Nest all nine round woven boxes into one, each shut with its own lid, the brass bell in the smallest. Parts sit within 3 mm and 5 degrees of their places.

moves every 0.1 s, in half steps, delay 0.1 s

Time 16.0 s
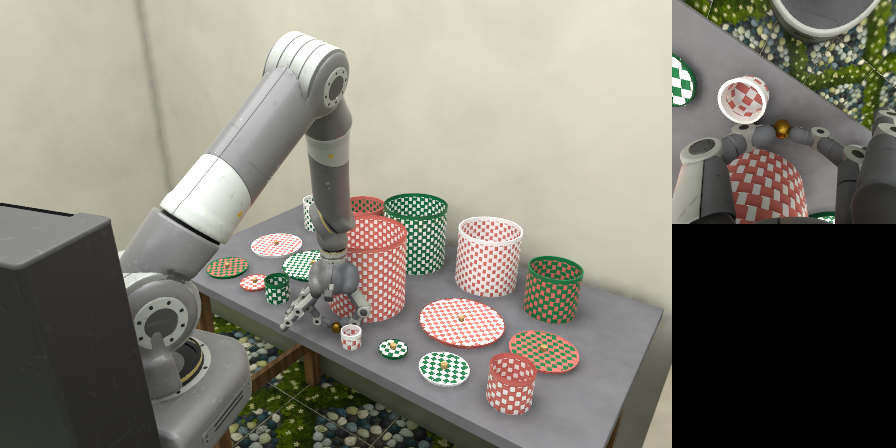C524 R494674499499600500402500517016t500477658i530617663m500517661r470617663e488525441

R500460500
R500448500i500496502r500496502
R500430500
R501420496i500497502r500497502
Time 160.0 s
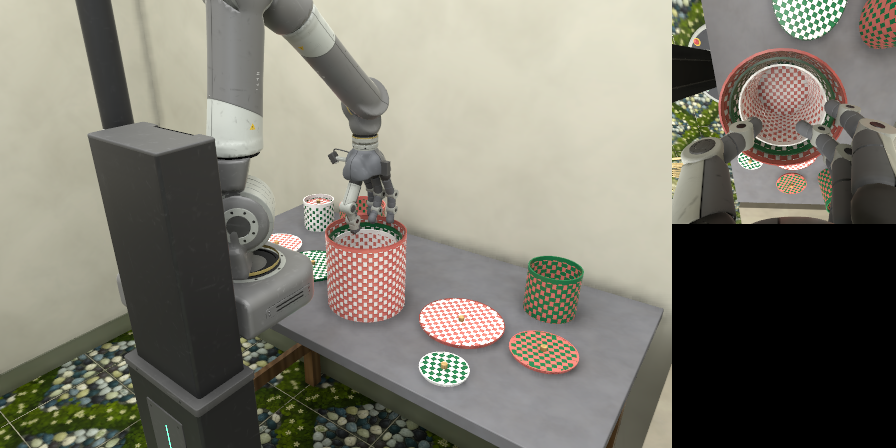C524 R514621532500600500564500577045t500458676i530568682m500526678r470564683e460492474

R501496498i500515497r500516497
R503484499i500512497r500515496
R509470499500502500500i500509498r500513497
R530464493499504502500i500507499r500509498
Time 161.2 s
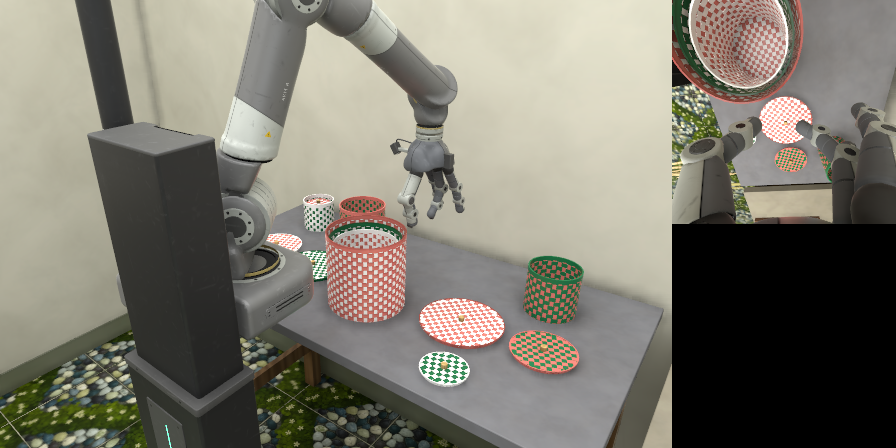C524 R553616522498600499576503565046t500457677i530597675m500526678r470597676e486498471

R595520478499512497500t500500499
R597522479499512497500
R597522479501512498500
R598520477500512500500
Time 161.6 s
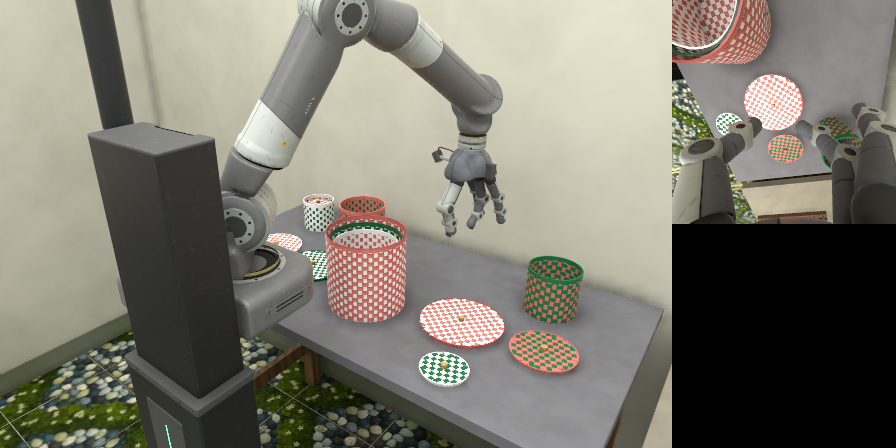C524 R575621517497600499582503557045t500458676i530597675m500526678r470597675e503506470

R597520479498512499500
R597522480499512497500
R595522480501512498500
R589522478501512498500e561554499
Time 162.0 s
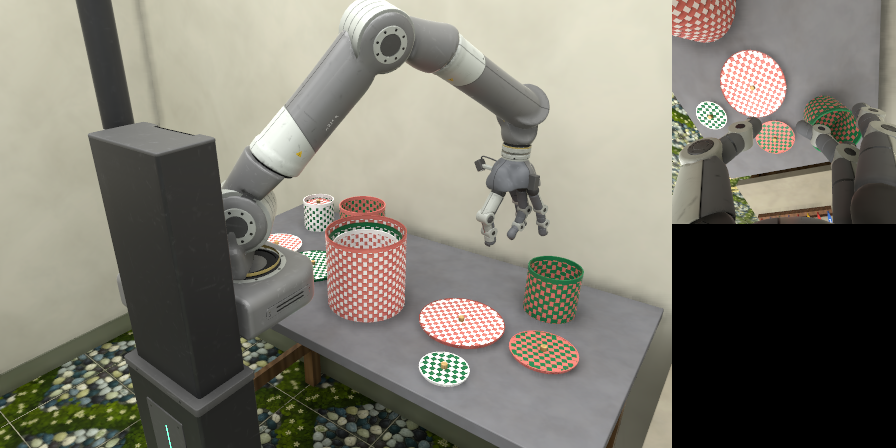C524 R597626512496600498587504549046t500458676i530597675m500526678r470597675e519517471

R579526481501510498500e555554499
R557534487499506497500e541546503
R534540492499504497500
R515534499501502498500
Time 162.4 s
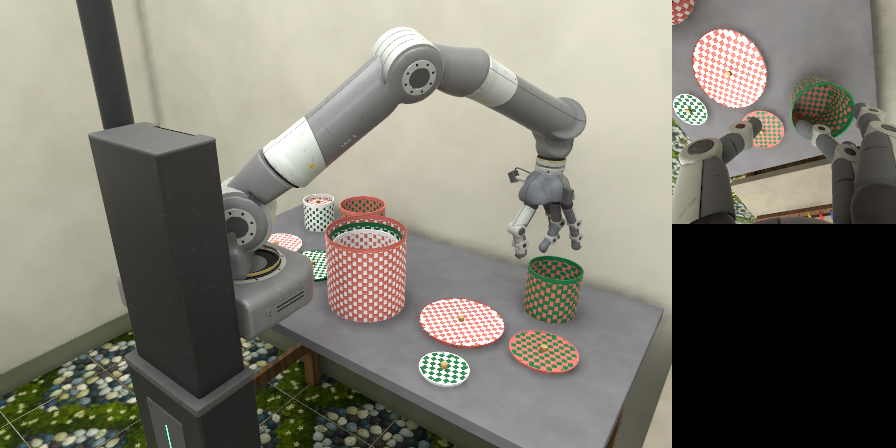C524 R610633509496600498590505544046t500457676i530597675m500526678r470597675e529528472

R506524500
R502516501
R499508502
hold
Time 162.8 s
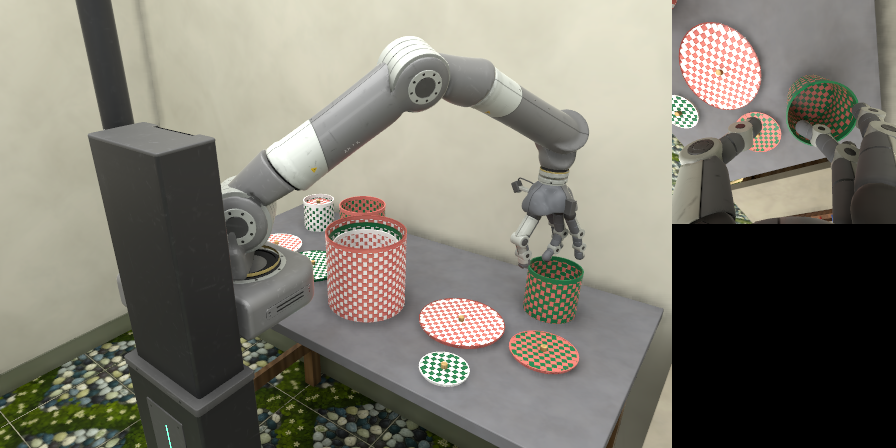C524 R611637509496600498590504543046t500457676i530597675m500526678r470597675e530530472

R500500500
hold
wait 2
R498514499
R499528497
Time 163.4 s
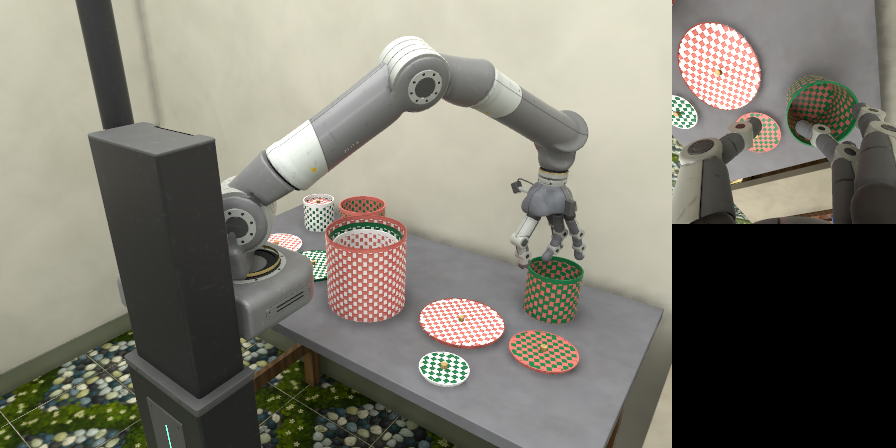C524 R611638509497600499590504544046t500457676i530597675m500526678r470597675e531530472

R499534497500498500500
R500530500
R500526500
R500524500
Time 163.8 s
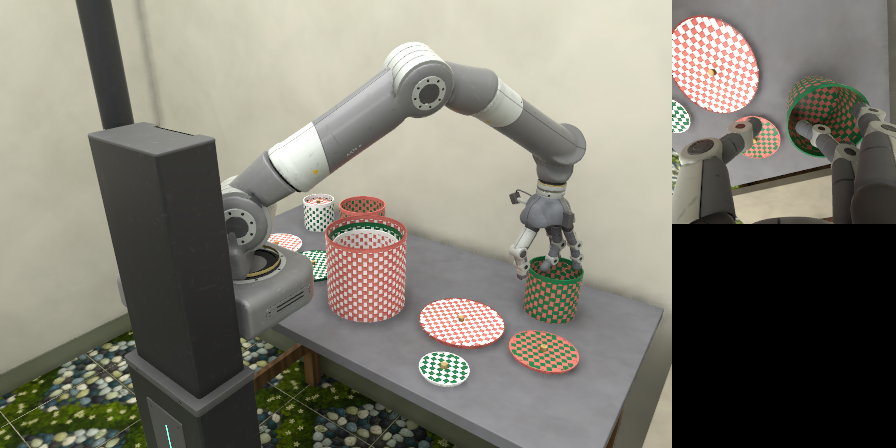C524 R611645508497600498590504544046t500457676i530597675m500526678r470597675e533533472

R498524499
R498520499
R500510500
hold
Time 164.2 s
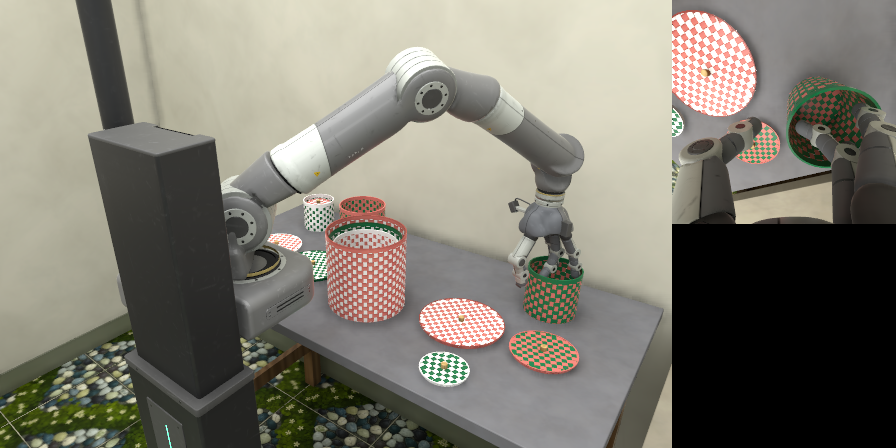C524 R611650508497600498590504544046t500457676i530597675m500526678r470597675e534535472

hold
Rm500492501
Rm500491499
Rm500490499
Rm500489498
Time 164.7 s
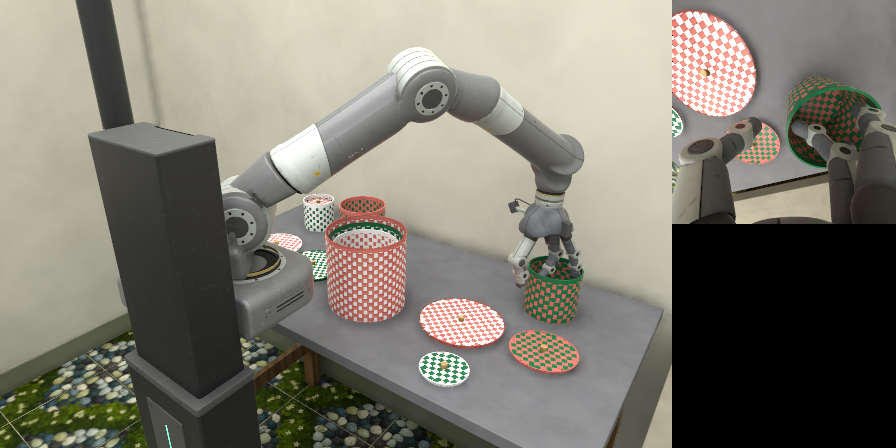C524 R611649508497600498590504544039t500457676i530597675m500519678r470597675e534535472

Rm500490498
Rm500491498
Rm500489497
Rm500488496
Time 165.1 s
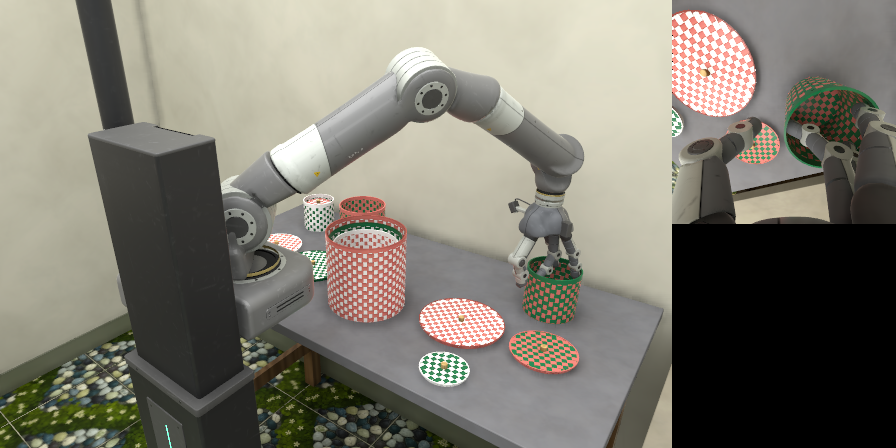C524 R611649508497600499590504544030t500457676i530596676m500511677r470596676e534535472

Ri500503499m500487494r500503499
Ri500505497m500486493r500505497
Ri500508496r500507496
Ri500511494m500486493r500510494
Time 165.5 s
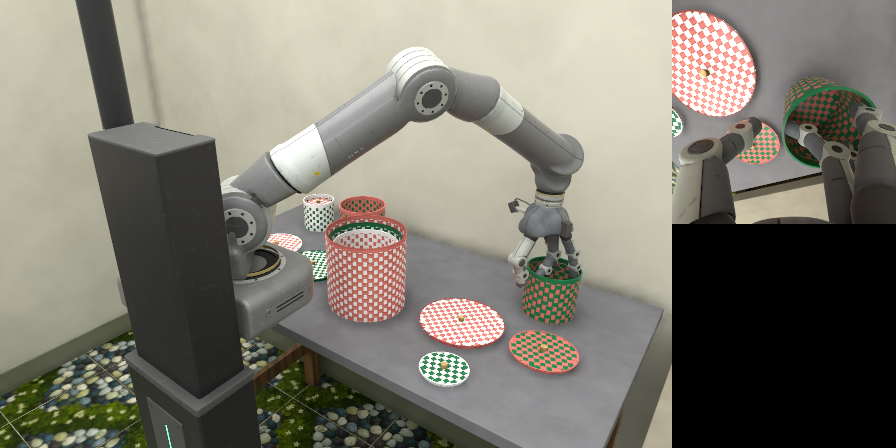C524 R611649508497600499590503544027t500458676i530594676m500508676r470594676e534535472

hold
R500488500
R499472502
R497454503
R489444509
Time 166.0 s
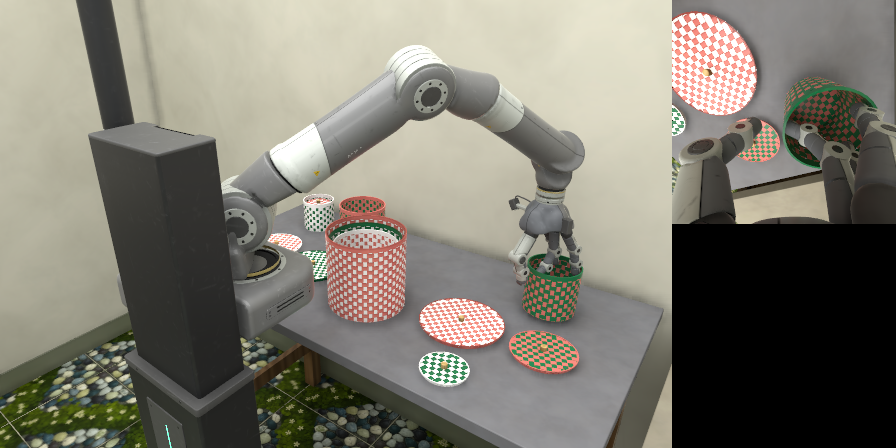C524 R611645508497600499590504544028t500458676i530595676m500509676r470595675e532532472

R467448530
R444458551
R429466564e461458517
R426468567e461460517
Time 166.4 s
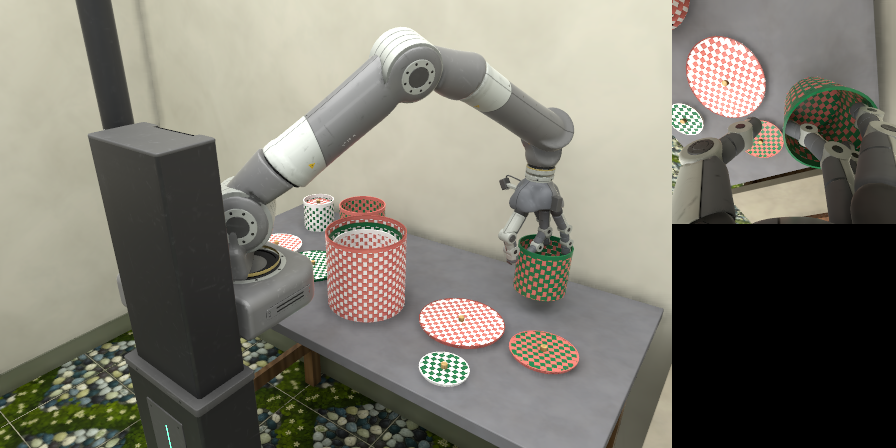C524 R602635517497600499590503544028t500458676i530595676m500509676r470595675e524523475

R426470567e462464519
R426470567
R424470566
R426470567
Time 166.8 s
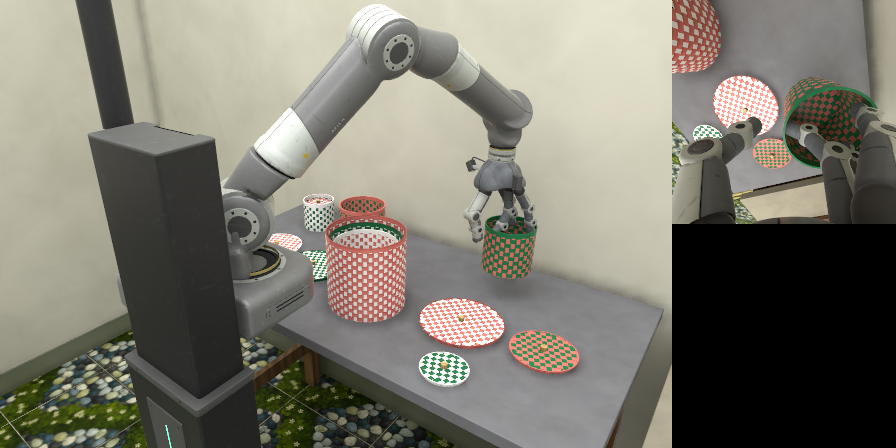C524 R585628532497600498590503544028t500458676i530595676m500509676r470595675e515515480

R426470567
R426470567
R426468567
R426470567e471484518
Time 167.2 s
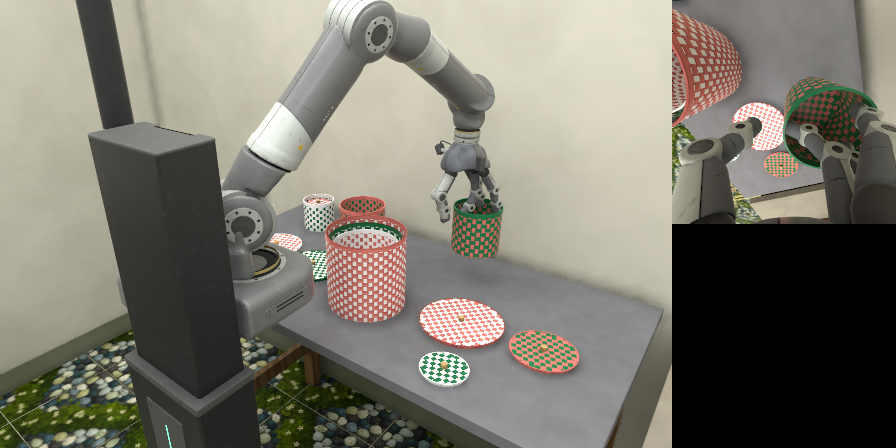C524 R570622545497600498590503544028t500458676i530595676m500509676r470595675e508511484

R426470567e474488517
R426470567e472490521
R426470567e474490523
R426470567e476492524
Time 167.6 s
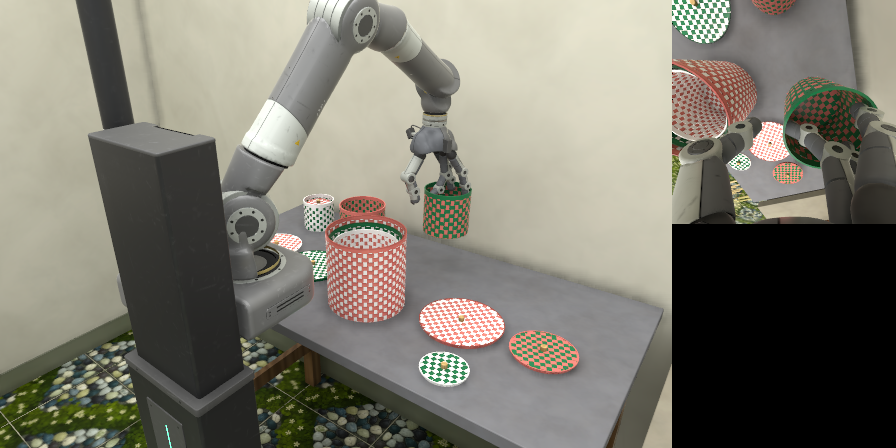C524 R552614562497600498590503544028t500458676i530595676m500509676r470595675e500507489

R426470567e478494524
R426472567500500500500e479498525
R424476568
R426480569
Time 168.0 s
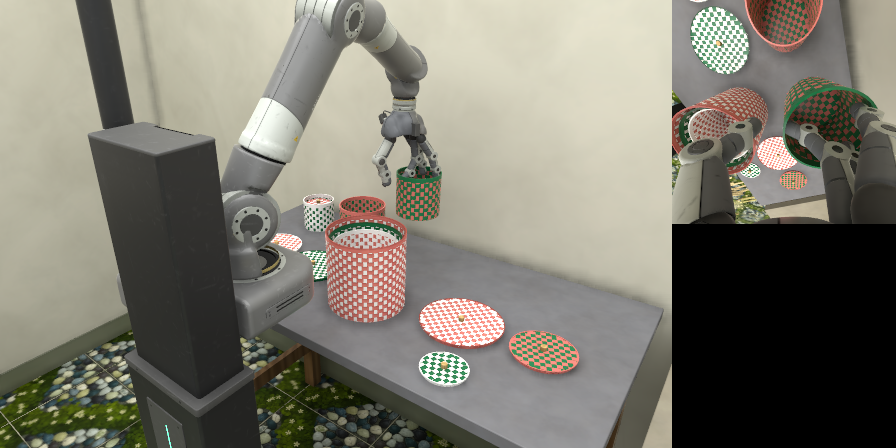C524 R535608577497600498590503544028t500458676i530595676m500509676r470595675e495506495

R426482569
R424486568
R424490568
R426494567
